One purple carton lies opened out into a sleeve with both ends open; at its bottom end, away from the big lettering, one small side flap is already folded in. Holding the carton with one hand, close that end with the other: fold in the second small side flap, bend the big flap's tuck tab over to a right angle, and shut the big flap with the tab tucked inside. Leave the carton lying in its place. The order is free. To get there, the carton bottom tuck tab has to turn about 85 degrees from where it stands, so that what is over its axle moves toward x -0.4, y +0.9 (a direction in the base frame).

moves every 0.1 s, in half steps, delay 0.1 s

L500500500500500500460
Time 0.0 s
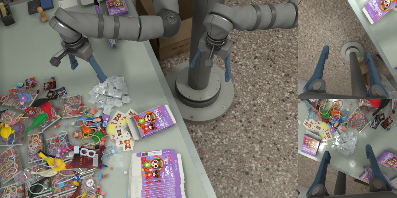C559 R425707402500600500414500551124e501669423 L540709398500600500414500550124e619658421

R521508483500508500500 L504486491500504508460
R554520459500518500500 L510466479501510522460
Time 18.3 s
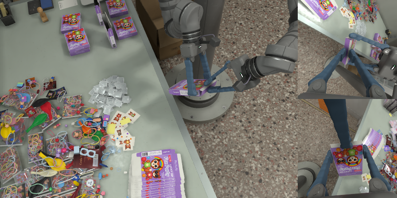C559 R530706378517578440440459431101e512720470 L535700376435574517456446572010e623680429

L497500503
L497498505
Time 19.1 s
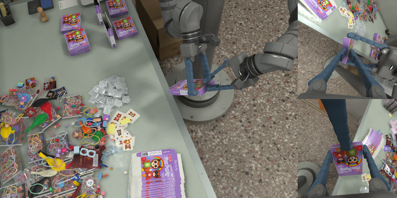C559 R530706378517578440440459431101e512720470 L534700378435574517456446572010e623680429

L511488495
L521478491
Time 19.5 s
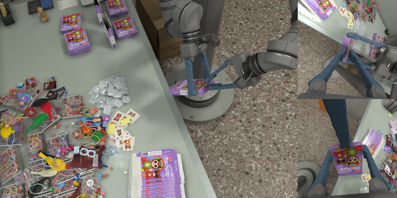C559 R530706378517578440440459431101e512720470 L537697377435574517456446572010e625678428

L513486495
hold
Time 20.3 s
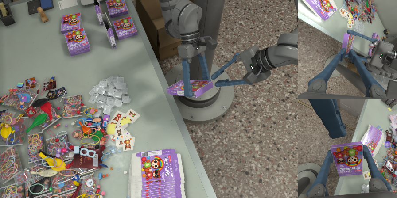C559 R525707377512580441430465438101e512719469 L542688376435575516456446572010e630673427

R444518488513546487500e471496480 L562446504
R446518488513544487500e488492482 L575462504
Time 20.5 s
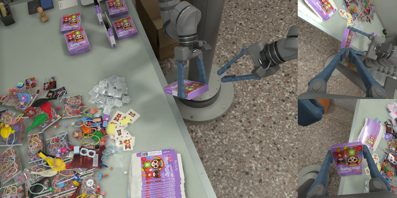C559 R522708376508581442423468444101e510719468 L546684377435575516456446572010e632672427

R446518488513546487500e498492482 L582478502
R448518487514546489500e500490482 L582490500
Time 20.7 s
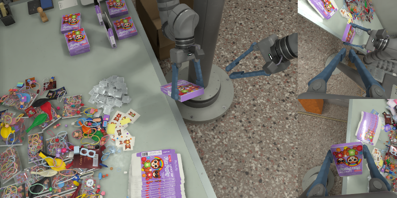C559 R516710375503584445413475457101e509718466 L554681377435575516456446572010e639669428

R448520487514546489500e499488480 L558496501
R448518487514544489500e503486479 L531500501
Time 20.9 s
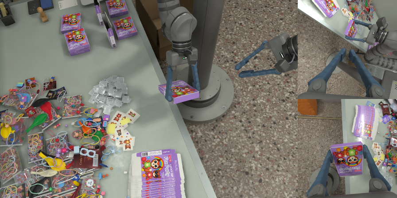C559 R512712374499586449407480468101e509717464 L560680377435574516456446572010e644669429

R446518488513544487500e516484478
R446518490513544487500
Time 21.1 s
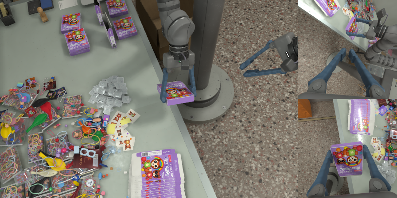C559 R507714373496588452403485479101e509716462 L561680377435574517456446572010e644669429

R446518490514546489500
R446518490512546489500
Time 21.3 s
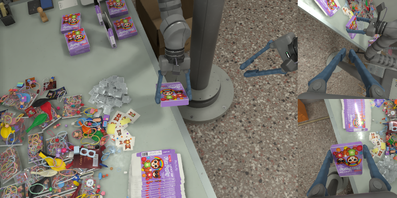C559 R502715372494590457401489492101e510714460 L561680377435574517456446572010e644669429

R448518489512546489500
R448518489511544487500
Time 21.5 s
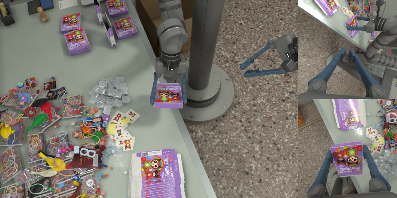C559 R498717371491592461400493505101e511713458 L561680377435574517456446572010e644669429

R448518489513544487500e485480469
R446518490513546487500e480478468
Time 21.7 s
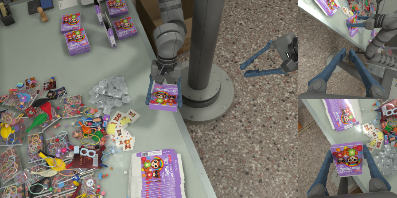C559 R495718370490593465401495515101e510712456 L561680377435574517456446572010e644669429

R448520489514546489500e489476468
R450522489514546489500e497474468
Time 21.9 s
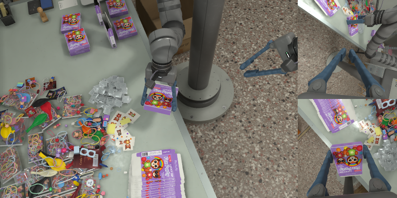C559 R489720369490595471405499531101e508709452 L561680377435574517456446572010e644669429

R450524489514544489500e503472469
R453526490511544487500e509470467
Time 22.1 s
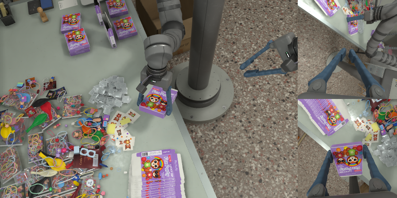C559 R485722368490597477410501544101e508707449 L561680377435574517456446572010e644669429

R455528492511544487500e502472471
R459532491511544487500
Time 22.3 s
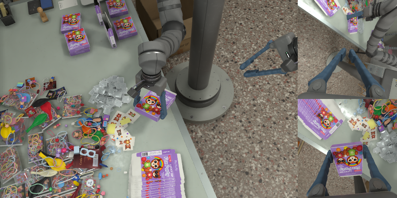C559 R481724367491598482416503555101e509704446 L561680377435574517456446572010e644669429

R461536492514544489500
R466542493514546489500
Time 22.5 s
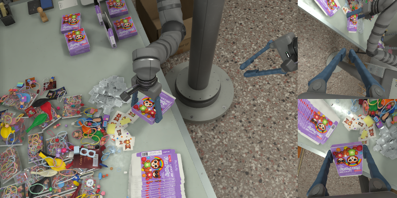C559 R478727366492599486422503563101e508703445 L561680377435574517456446572010e644669429

R474546496512546489500
R481550498511546487500
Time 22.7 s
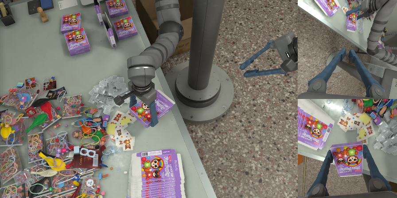C559 R475731366494600492434502575101e504701442 L561680377435574517456446572010e644669429

R490552500511544487500
R496556501511542487500
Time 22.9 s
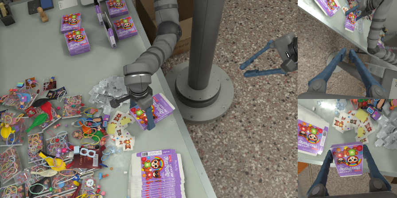C559 R474736365497600496445502584101e503700441 L561680377435574517456446572010e644669429

R500564502510534490500
R500570502505524493500
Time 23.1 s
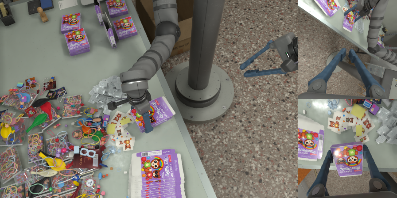C559 R474741366501600500455500589101e502699440 L561680377435574517456446572010e644669429

R500568500
R500560500500506500500e523500503
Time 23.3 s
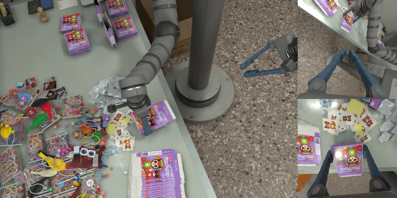C559 R474747366502600501460500591101e502699441 L561680377435574517456446572010e644669429

R502542500e530492497
R502524500e530490495
